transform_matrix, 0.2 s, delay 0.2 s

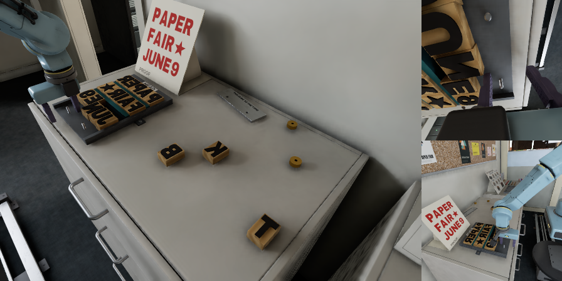R 452 394 25, 0 0 -100, -100 -1 0, 55. Base. Camera 305 -266 434, 53 52 -67, 71 -70 2
matrix: 0.011 -1.000 0.000 0.452 -1.000 -0.011 -0.004 0.394 0.004 0.000 -1.000 0.025; gripper: 0.055
base: 0.000 0.000 0.000

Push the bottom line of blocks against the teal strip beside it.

matrix: 0.011 -1.000 0.000 0.449 -1.000 -0.011 -0.005 0.361 0.005 0.000 -1.000 0.026
